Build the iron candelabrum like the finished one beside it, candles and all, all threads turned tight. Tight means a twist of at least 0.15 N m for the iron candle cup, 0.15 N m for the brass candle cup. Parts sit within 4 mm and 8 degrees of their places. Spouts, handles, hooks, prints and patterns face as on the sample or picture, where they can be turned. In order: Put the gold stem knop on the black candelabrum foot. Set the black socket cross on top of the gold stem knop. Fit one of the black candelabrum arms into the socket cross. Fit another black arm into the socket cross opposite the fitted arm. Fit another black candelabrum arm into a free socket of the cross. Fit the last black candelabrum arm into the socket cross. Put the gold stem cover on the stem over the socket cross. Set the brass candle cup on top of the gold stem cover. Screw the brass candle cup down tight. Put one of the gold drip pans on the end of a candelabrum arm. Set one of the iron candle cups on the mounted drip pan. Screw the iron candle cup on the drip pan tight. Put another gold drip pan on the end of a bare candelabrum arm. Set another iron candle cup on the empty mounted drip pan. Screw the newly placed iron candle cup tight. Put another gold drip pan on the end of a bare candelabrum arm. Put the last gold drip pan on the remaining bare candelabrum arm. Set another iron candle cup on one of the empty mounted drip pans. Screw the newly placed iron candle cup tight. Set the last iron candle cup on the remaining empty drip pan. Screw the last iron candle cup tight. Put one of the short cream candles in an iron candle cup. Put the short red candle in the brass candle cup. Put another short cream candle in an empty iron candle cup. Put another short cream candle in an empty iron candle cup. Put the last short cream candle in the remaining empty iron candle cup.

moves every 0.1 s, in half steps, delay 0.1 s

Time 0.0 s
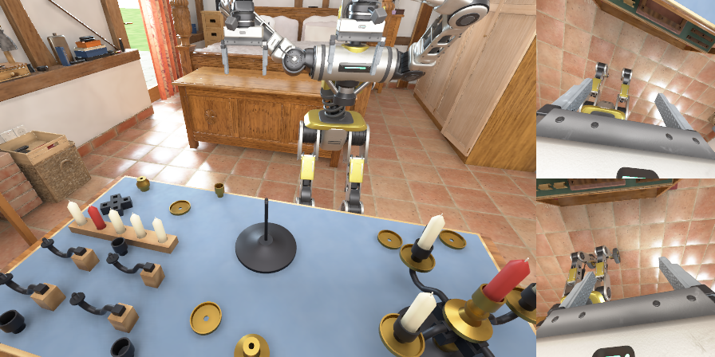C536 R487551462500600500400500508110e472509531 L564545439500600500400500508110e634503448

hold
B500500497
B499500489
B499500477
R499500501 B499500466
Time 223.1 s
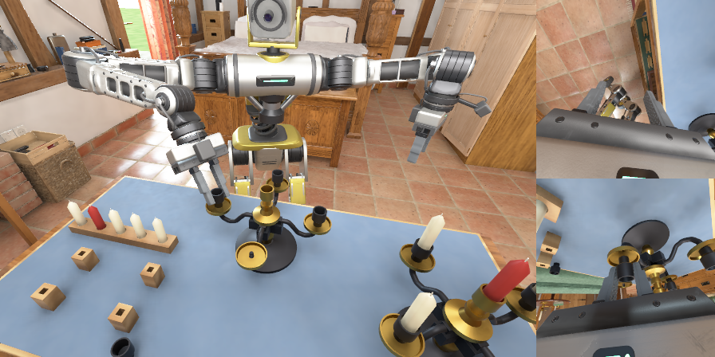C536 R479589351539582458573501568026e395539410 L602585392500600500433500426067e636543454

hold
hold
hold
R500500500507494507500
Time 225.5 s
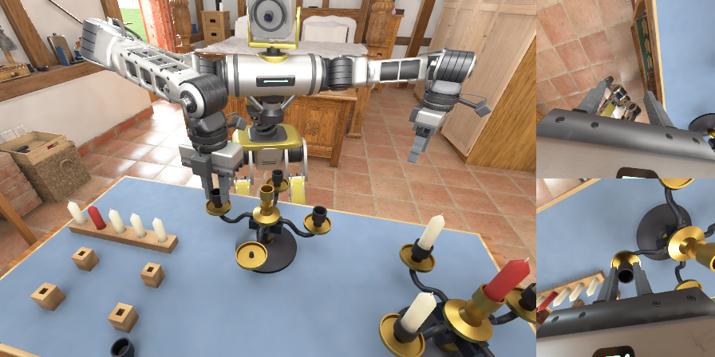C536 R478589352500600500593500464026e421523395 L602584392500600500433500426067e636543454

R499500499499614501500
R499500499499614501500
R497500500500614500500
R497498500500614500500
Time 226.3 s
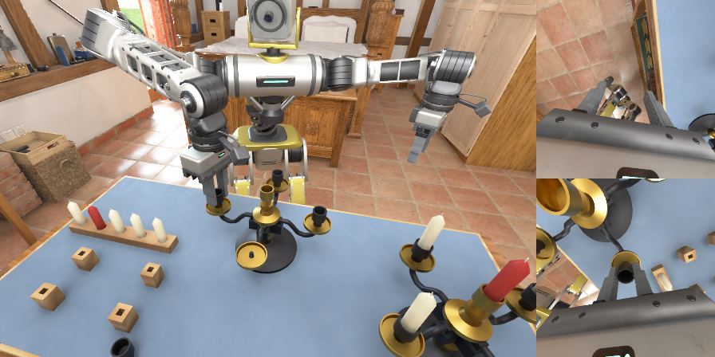C536 R478589352500600500439500420026e423519396 L602585392500600500433500426067e636543454

R497498500500614500500e500498500
R499498501499614501500
R499498501500614500500
R499498501500614500500e499504499
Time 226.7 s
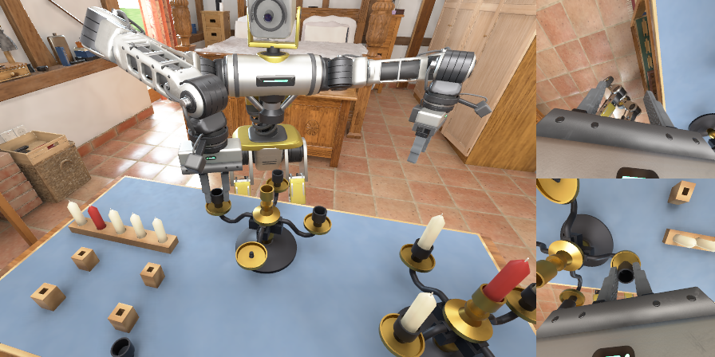C536 R478589352500600500400500495026e423518396 L602585392500600500433500426067e636543454

R499498501501614501500
R499498501500612500500e500502500
R499498501499612501500
R499498501500614500500e499502499
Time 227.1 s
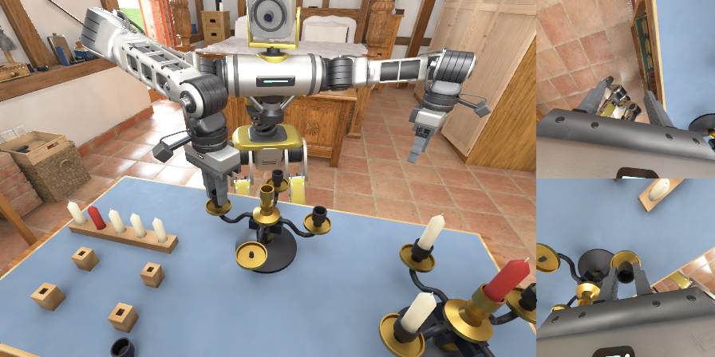C536 R478589352500600500424500565026e423518396 L602585392500600500433500426067e636543454

R500498500500614500500
R500498500500606500500
R500498500500566500500
R500498500500522500500
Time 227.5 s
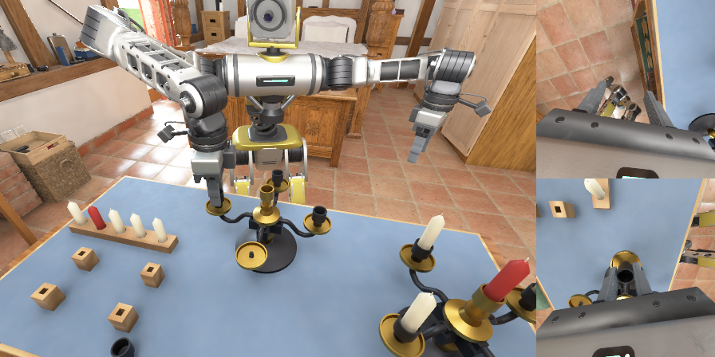C536 R478589352500600500505500600026e423518396 L602585392500600500433500426067e636543454

R500498500500504500500
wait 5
R500496500
hold
hold
R500496500500450500510
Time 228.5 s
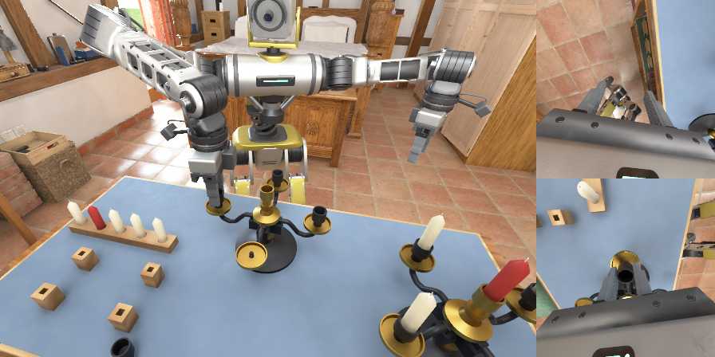C536 R478589352500600500509500600026e423517397 L602585392500600500433500426067e636543454

R500496500500400500500
R500500500500384500500
R500502500501384501500e493518496
R499502501501384501500
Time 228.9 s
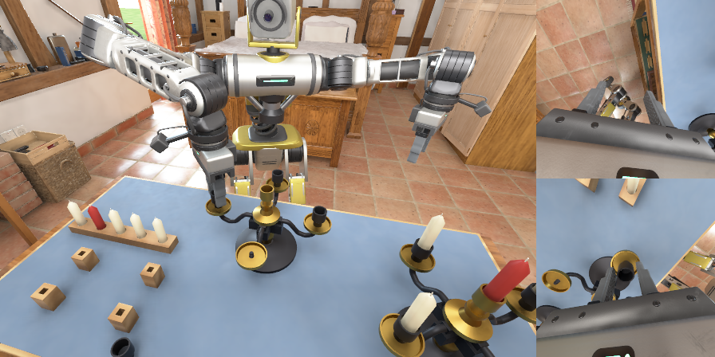C536 R478589352500600500442500581036e421521395 L602585392500600500433500426067e636543454

R501502501500384500500e493516496
R500502500501384499500
R500500500501384501500
R500500500501384501500e497512497
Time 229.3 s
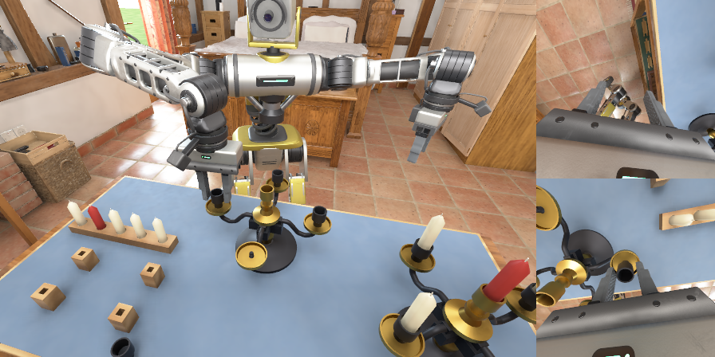C536 R478589352500600500400500506036e420525394 L602585392500600500433500426067e636543454

R500500500500382500500
R500500500500382500500
R499502501501384501500e497512497
R500500500501384501500
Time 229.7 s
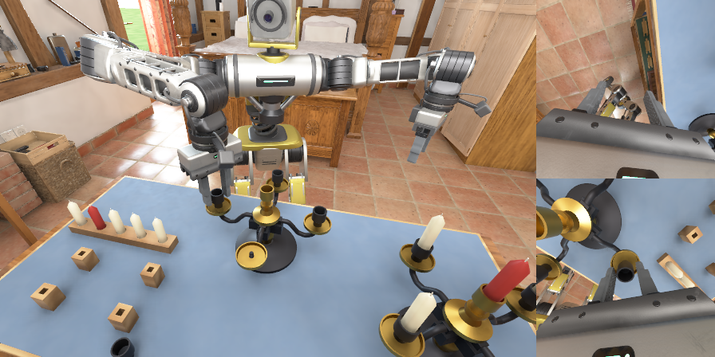C536 R478589352500600500433499426036e419529394 L602585392500600500433500426067e636543454

R503500500501384499500e497510497
R500500500501384499500
R499500499500384500500
R500502500500384500500e499510499
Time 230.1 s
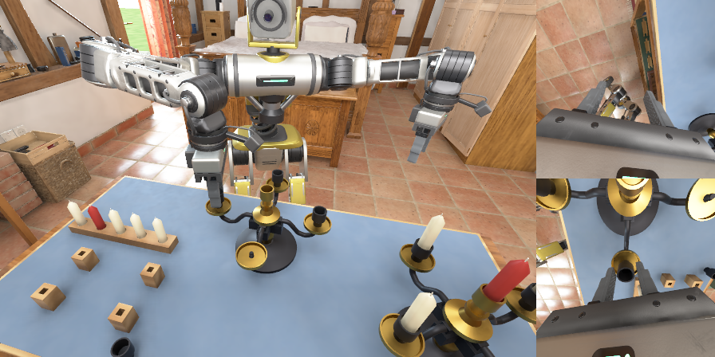C536 R478589352500600500515500401036e418531393 L602585392500600500433500426067e636543454

R500500500500384500500
R500498500500382500500
R500500500500382500500e499508499
R500500500500384500500
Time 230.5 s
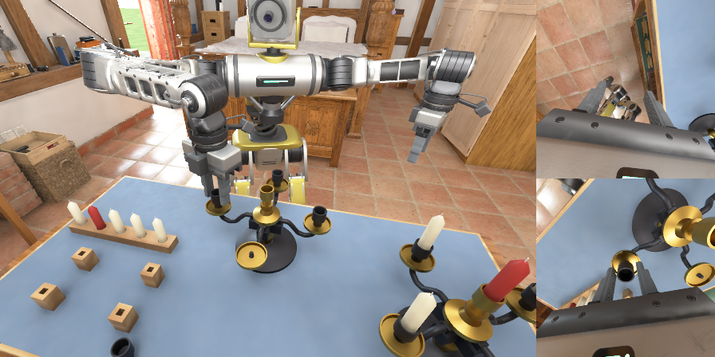C536 R478589352500600500587500450036e418534392 L602585392500600500433500426067e636543454

R500500500500384500500
R500502500500384500500e499508499
R500500500500400500464
R500498500500482500500
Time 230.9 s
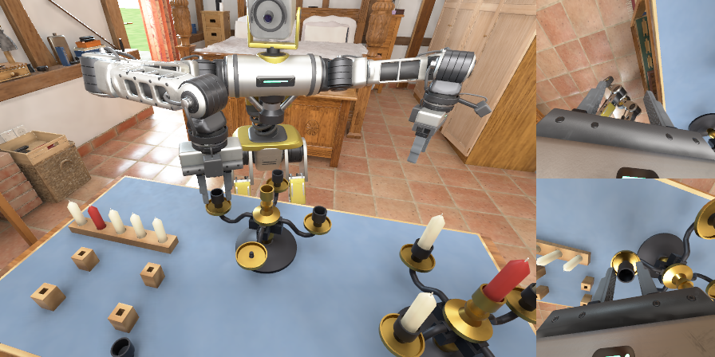C536 R478589352500600500597500526036e418536392 L602585392500600500433500426067e636543454

R500500500500570500500e501492501
R500500500500610500500
R500500500500616500500
R500500500500616500500e501490501
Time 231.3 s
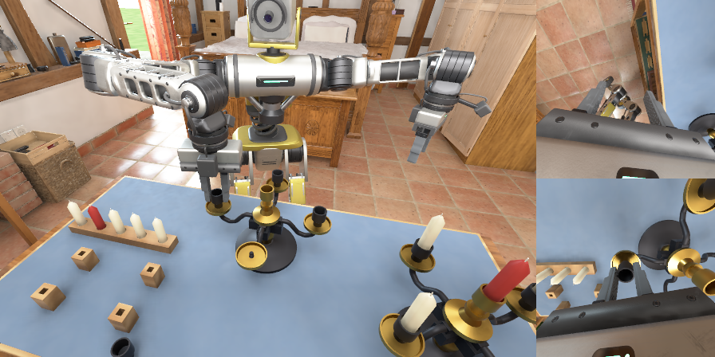C536 R478589352500600500599500486026e418535392 L602585392500600500433500426067e636543454

R500500500500618500500
R500500500500618500500e502484504
R500500500500616500500
R500500500499616501500
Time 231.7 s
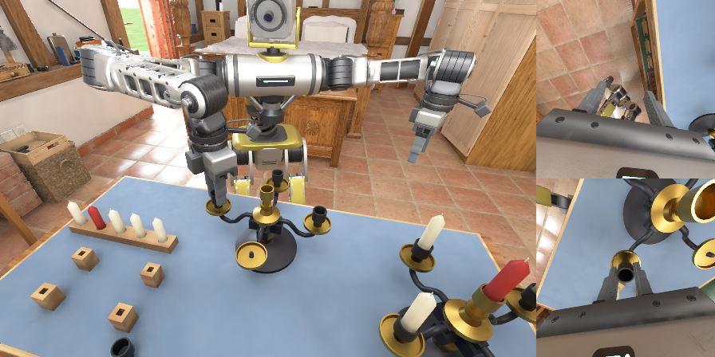C536 R478589352500600500551500414026e418533393 L602585392500600500433500426067e636543454

R500500500499616501500e503486503
R500500500500616500500
R500500500500618500500
R500498500499618501500e503482506
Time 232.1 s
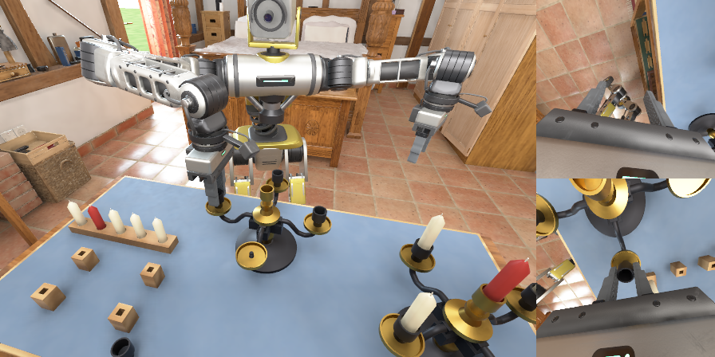C536 R478589352500600500465500406026e419530393 L602585392500600500433500426067e636543454

R500498500499616501500
R499498501500616500500
R499500501500616500500e503482506
R500498500499616501500
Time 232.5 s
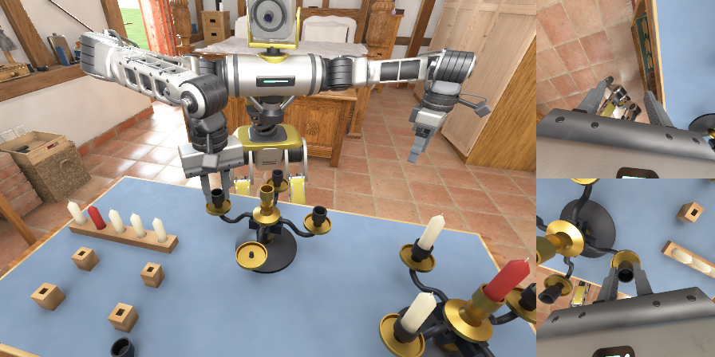C536 R478589352500600500405500469026e419528394 L602585392500600500433500426067e636543454

R500498500499618501500
R500498500500618500500e506482505
R499498501500616500500
R499498501499616501500
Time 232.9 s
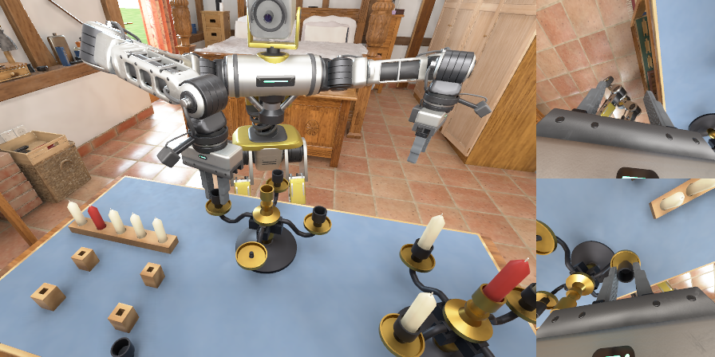C536 R478589352500600500416500555026e421524395 L602585392500600500433500426067e636543454

R500498500499616501500e509478505
R500498500500616500500
R500498500500608500500e510478507
R500498500500568500500
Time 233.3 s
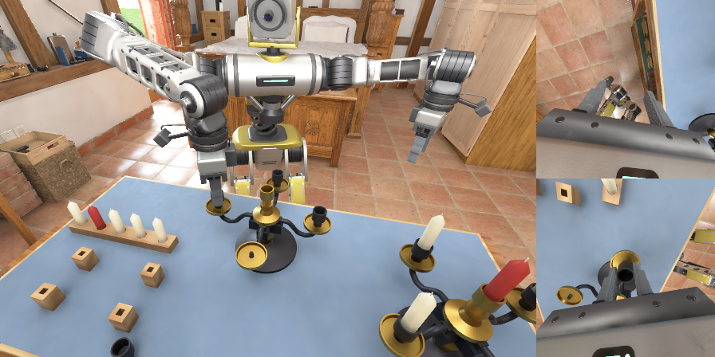C536 R478589352500600500489500599026e422520396 L602585392500600500433500426067e636543454

hold
R497498500500504500500
hold
R500498500500492500510
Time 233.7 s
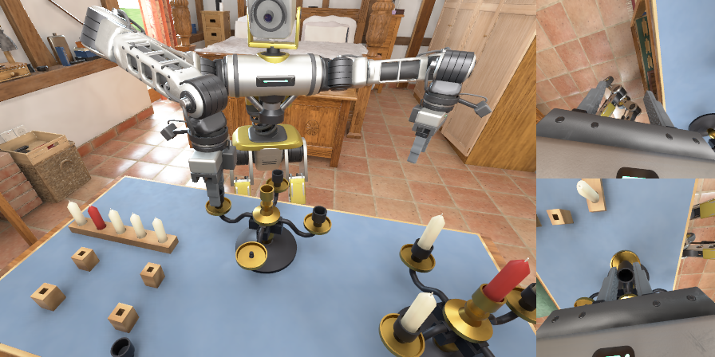C536 R478589352500600500509500600026e423518396 L602585392500600500433500426067e636543454

R500498500500450500500
R500498500500406500500
R497502500500386500500e494516495
R500502500500384500500
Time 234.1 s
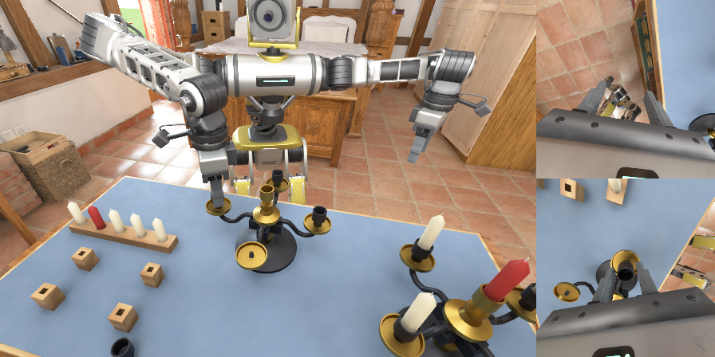C536 R478589352500600500462500592036e422520396 L602585392500600500433500426067e636543454

R501500501500384500500
R500502500501384501500e494518495
R500502500501384501500
R500500500500382500500
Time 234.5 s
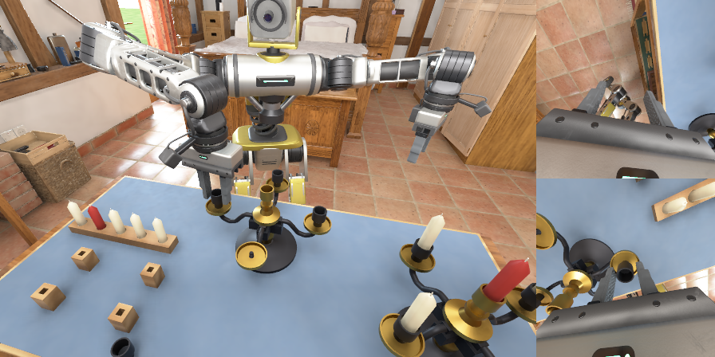C536 R478589352500600500404500528036e420524395 L602585392500600500433500426067e636543454

R500500500500382500500e494514497
R500500500500384500500
R500500500500384500500e497512497
R500500500501384501500
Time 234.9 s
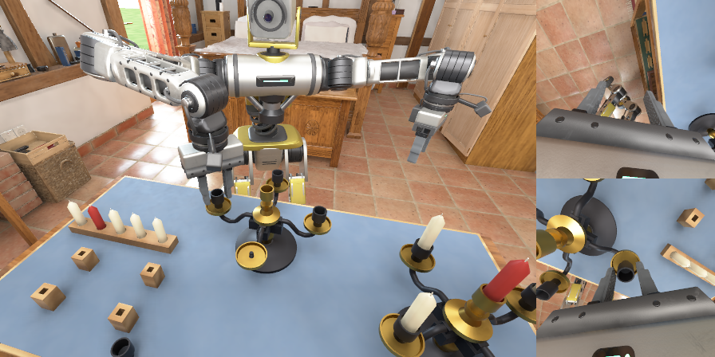C536 R478589352500600500418500443036e419528394 L602585392500600500433500426067e636543454

R500500500501384501500e498512496
R500500500501384499500
R500500500500384500500e496510499
R500502500500384500500
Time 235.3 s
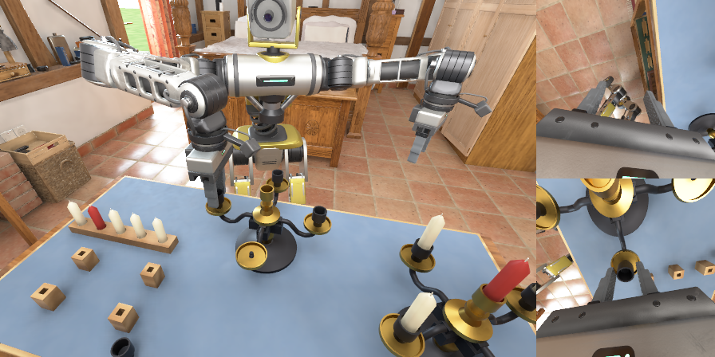C536 R478589352500600500493500400036e418531393 L602585392500600500433500426067e636543454

R500500500500382500500
R500500500500382500500e499508499
R500500500500384500500
R500500500500384500500
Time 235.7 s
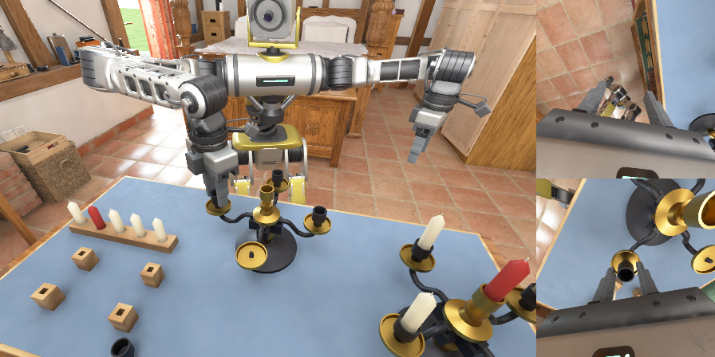C536 R478589352500600500566500425036e418533392 L602585392500600500433500426067e636543454

R500500500501384501500e499510499
R500500500500384500500
R500500500500384500500e499508499
R500502500500400500464
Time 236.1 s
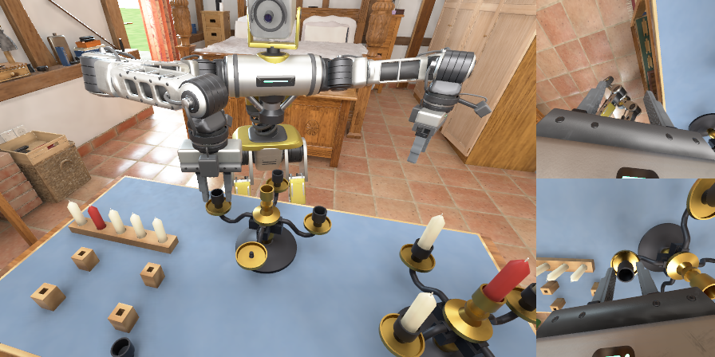C536 R478589352500600500599500515036e418536392 L602585392500600500433500426067e636543454

R500500500500482500500
R500500500500570500500e501490501
R500500500500610500500
R500500500500616500500e503486503
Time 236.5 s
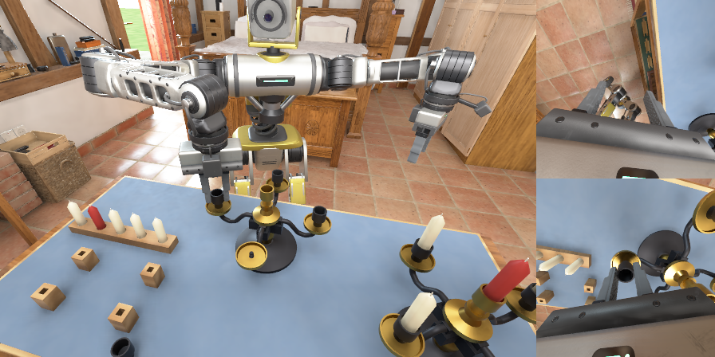C536 R478589352500600500600500508026e418536392 L602585392500600500433500426067e636543454

R500500500500616500500
R500498500500616500500
R500500500500618500500e500490503
R500500500500618500500
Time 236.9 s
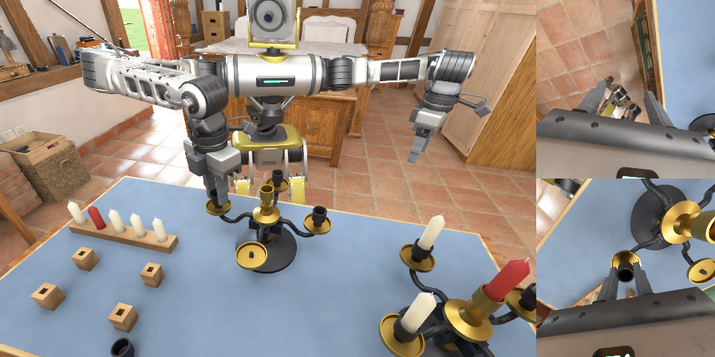C536 R478589352500600500569500427026e418534392 L602585392500600500433500426067e636543454

R500498500500616500500e502484504
R500498500500616500500
R500498500499616501500
R500498500499616501500e503486503
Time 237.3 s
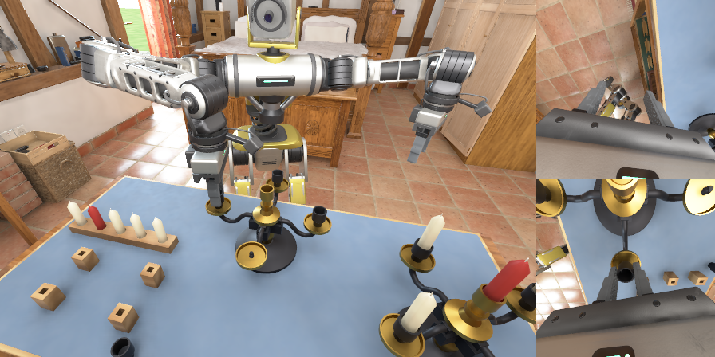C536 R478589352500600500486500401026e418531393 L602585392500600500433500426067e636543454

R500498500500618500500
R500498500499618501500e503484506
R499498501499616501500
R499498501500616500500e504482504
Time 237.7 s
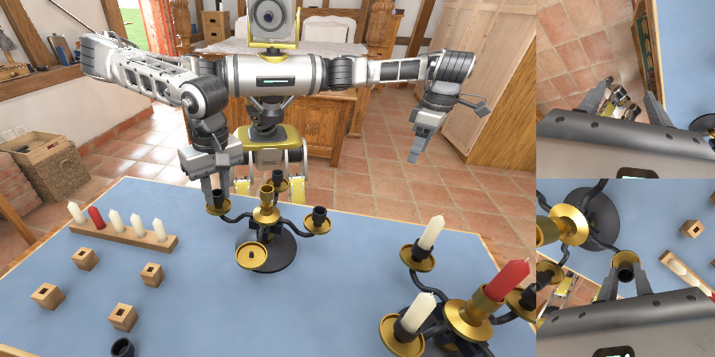C536 R478589352500600500414500449026e419528393 L602585392500600500433500426067e636543454

R499498499500616500500
R500498500499616501500
R500498500499618501500e506482505
R500498500500618500500
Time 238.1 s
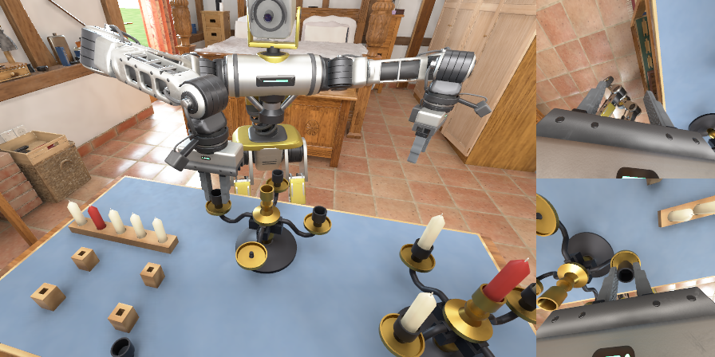C536 R478589352500600500406500535026e420526394 L602585392500600500433500426067e636543454

R499498501499616501500e509478505
R499498501499616501500
R500498500500616500500e510478507
R499498499500608500500
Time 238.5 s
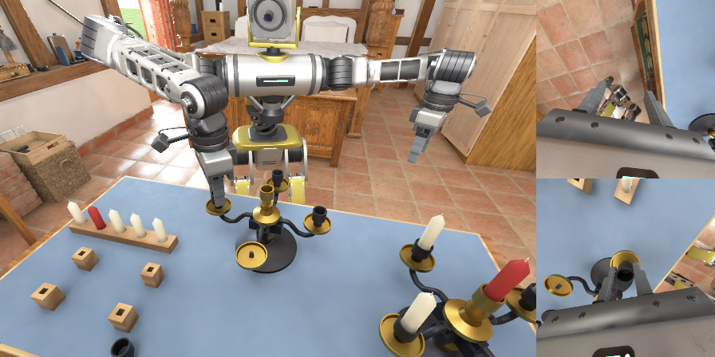C536 R478589352500600500468500595026e421521395 L602585392500600500433500426067e636543454

R500498500499568501500
hold
R499498499500504500500
hold
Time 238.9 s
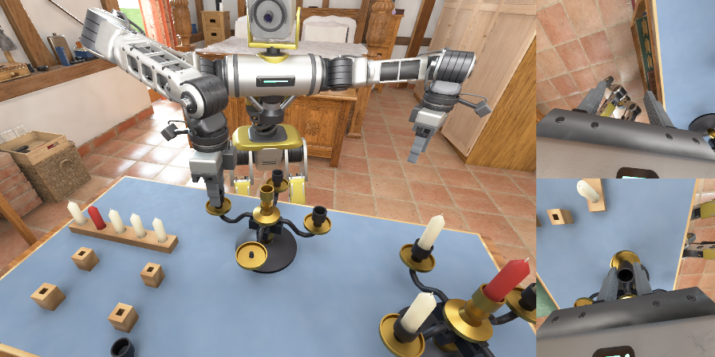C536 R478589352500600500509500600026e423519396 L602585392500600500433500426067e636543454

R500498500500492500510
R500498500500450500500
R500498500500406500500e493514496
R499502501501386501500
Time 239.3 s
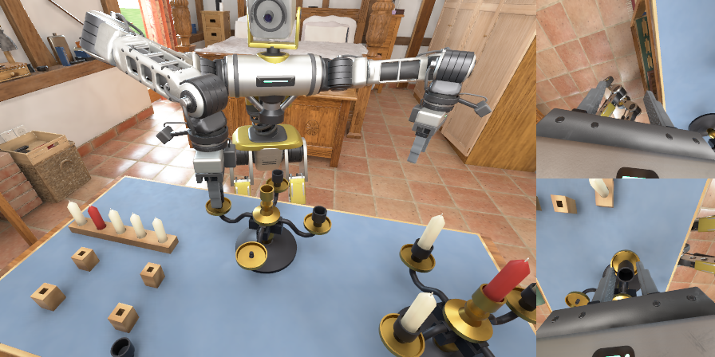C536 R478589352500600500483500599036e422520396 L602585392500600500433500426067e636543454

R500502500500384500500e493516496
R500502500500384500500
R500500500500384500500
R500500500501384501500e496516496
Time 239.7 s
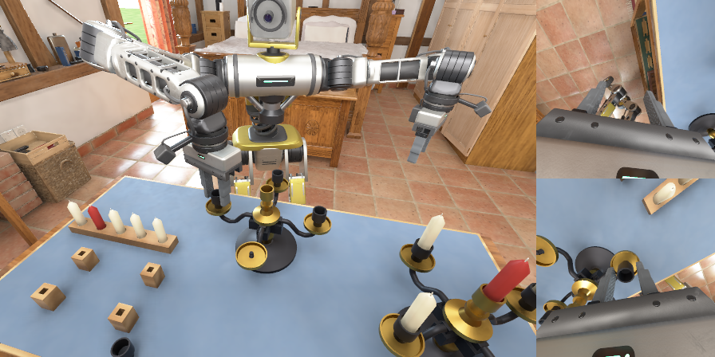C536 R478589352500600500413500549036e421524395 L602585392500600500433500426067e636543454

R500500500501382501500
R501500501500382500500e496514496
R500502500500384500500
R500502500501384501500e497512497
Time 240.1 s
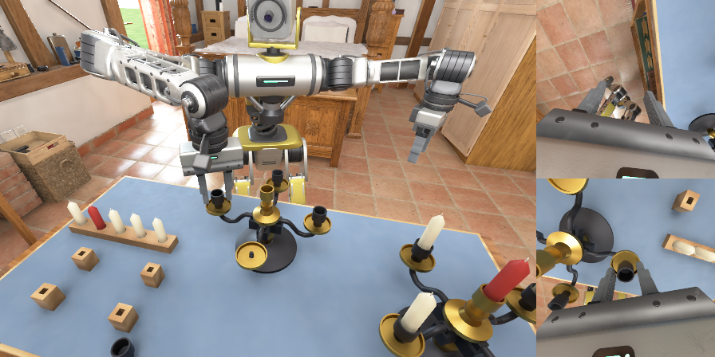C536 R478589352500600499407500462036e419527394 L602584392500600500433500426067e636543454

R500500500501384501500
R500498500501384499500e497512497
R500500500501384499500
R500500500500384500500
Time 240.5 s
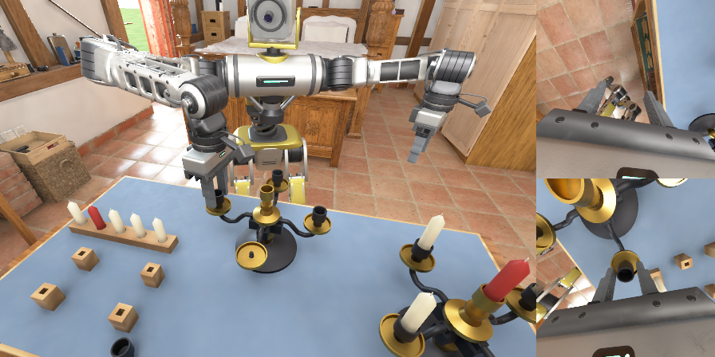C536 R478589352500600500471500404036e419530393 L602585392500600500433500426067e636543454

R500500500500382500500e499506499
R500500500500382500500
R500500500500384500500
R500502500500384500500e499508499
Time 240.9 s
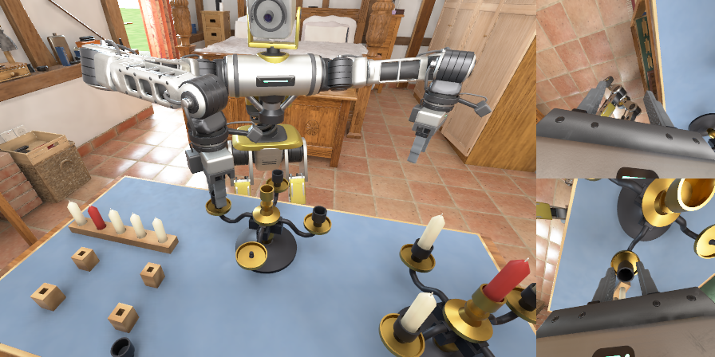C536 R478589352500600500557500418036e418533393 L602585392500600500433500426067e636543454

R500500500500384500500
R500500500500384500500
R500500500500384500500
R500500500500384500500e497506500
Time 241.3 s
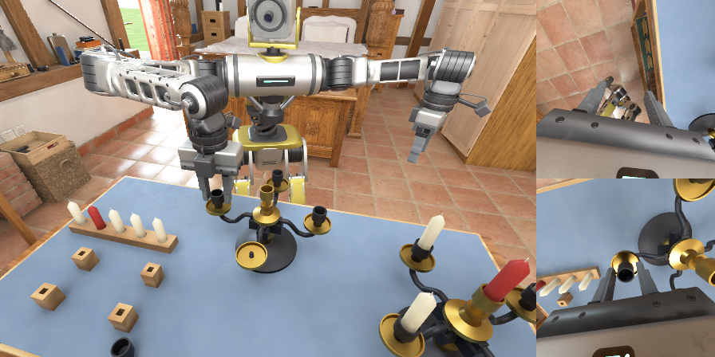C536 R478589352500600500600500492036e418535392 L602585392500600500433500426067e636543454

R500500500500400500464
R500498500500480500500
R500500500500568500500e501492501
R500500500500608500500
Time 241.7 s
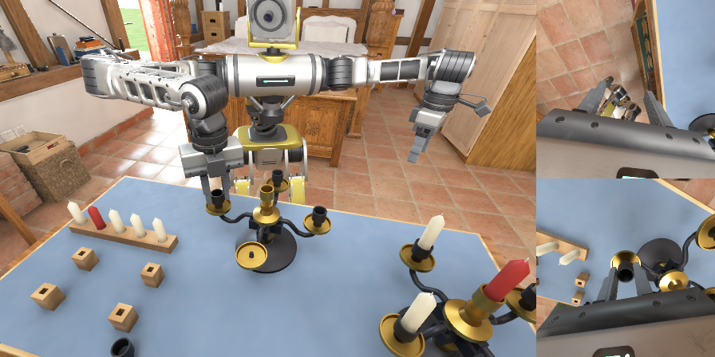C536 R478589352500600500596500530027e418537392 L602585392500600500433500426067e636543454

R500500500500616500500
R500500500500616500500e500490503
R500500500500614500500
R500500500500614500500e503486503
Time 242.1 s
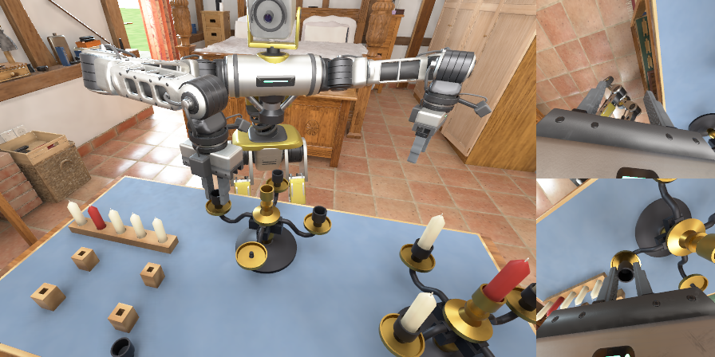C536 R478589352500600500584500446027e418535392 L602585392500600500433500426067e636543454

R500500500500614500500
R500500500499616501500
R500500500499616501500e503486503
R499500499500614500500
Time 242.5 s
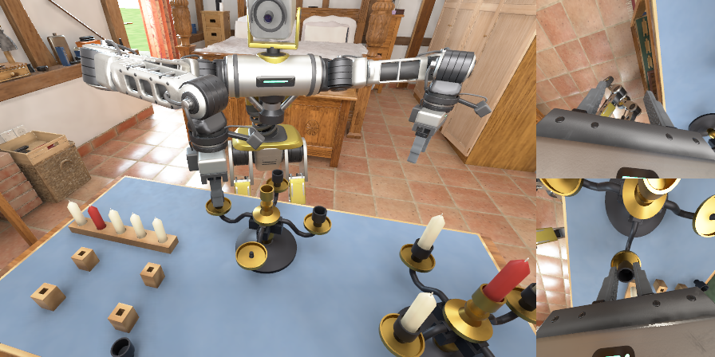C536 R478589352500600500511500401027e418533393 L602585392500600500433500426067e636543454

R499500499500614500500
R499498501499614501500e503486503
R499498501499614501500
R499498501500616500500e504482504
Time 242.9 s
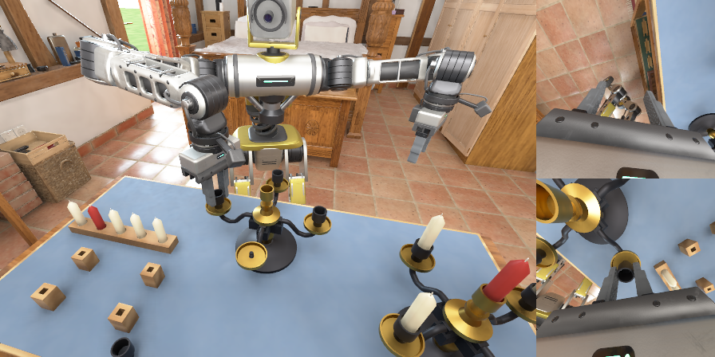C536 R478589352500600500431500427027e419530393 L602585392500600500433500426067e636543454

R500498500500616500500
R500498500499614501500e507482504
R499498501499614501500
R499498501500616500500e504484504
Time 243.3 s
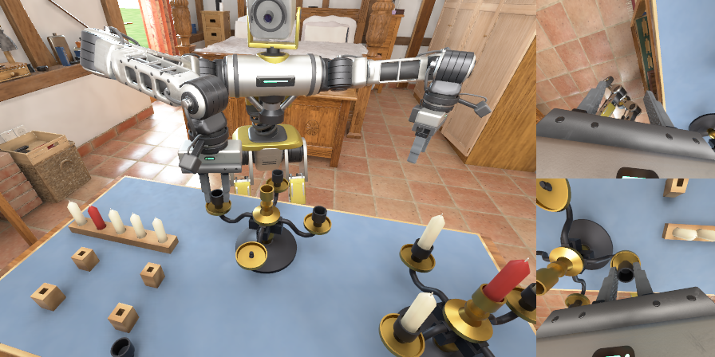C536 R478589352500600500400500506027e420526394 L602585392500600500433500426067e636543454

R499500499500616500500
R499500499499618501500e509480505
R500500500500610500500
R500500500500568500500
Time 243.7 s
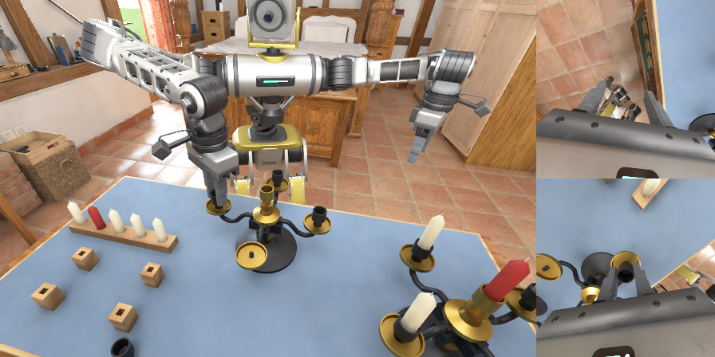C536 R478589352500600500440500580027e421523395 L602585392500600500433500426067e636543454

R499500499500526500500
hold
hold
R501500499500530500500
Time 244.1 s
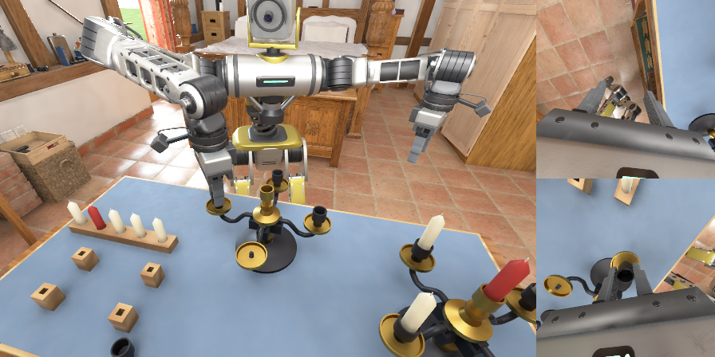C536 R478589352500600500458500591027e421522395 L602585392500600500433500426067e636543454

R501500499500554500500e506486503
R501500499500540500500
hold
hold
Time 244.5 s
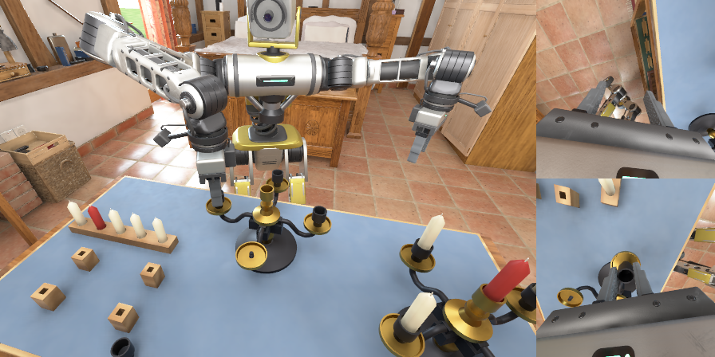C536 R478589352500600500482500598026e422520396 L602585392500600500433500426067e636543454

hold
R501500499500498500500
R500500497500494500500
hold
R501500499499496501512
hold
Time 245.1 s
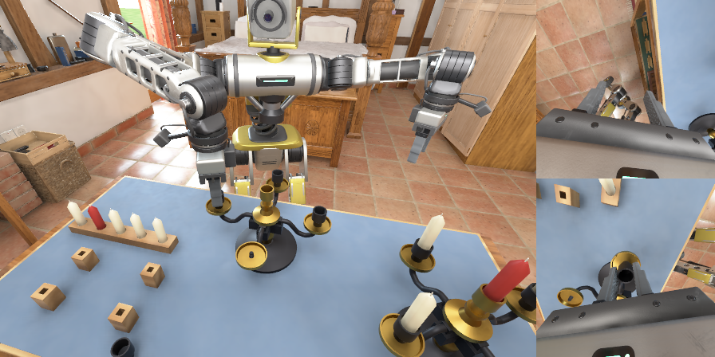C536 R478589352500600500481500598026e422520396 L602585392500600500433500426067e636543454

R500500500
hold
R500496500
R500482500
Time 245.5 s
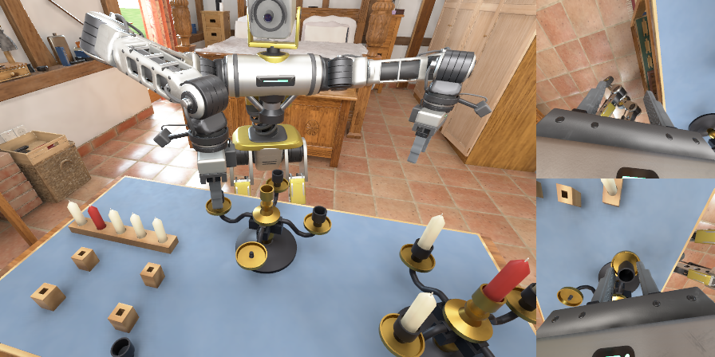C536 R478589352499600500480500598038e422520396 L602585392500600500433500426067e636543454

R499464499501500499500
R488446492501506496500
R477440484500516492500
R458462472501526487500
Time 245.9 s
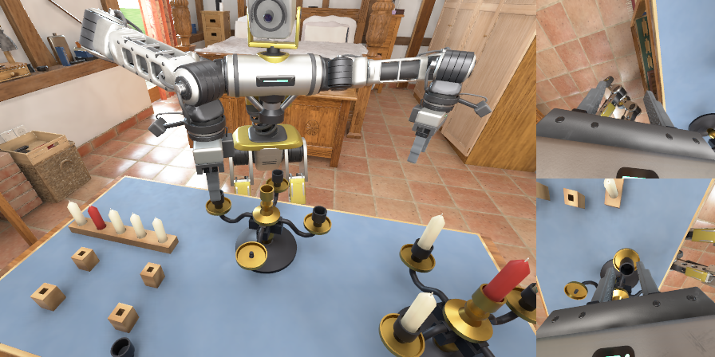C536 R477584352500600500480500598038e421518397 L602585392500600500433500426067e636543454

R442492459501536482512
R435520450499542480500e462526514
R435536447498544479500e465530511
R443544438495546479500e470536505
